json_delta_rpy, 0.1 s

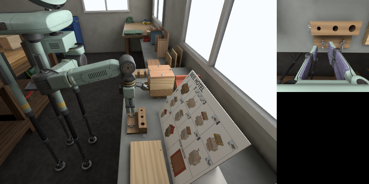R 579 -348 79, 1 2 -100, -2 -100 -2, 32. Base. Camera 598 -927 568, 3 83 -56, 100 -5 -2

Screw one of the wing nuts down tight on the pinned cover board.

{}
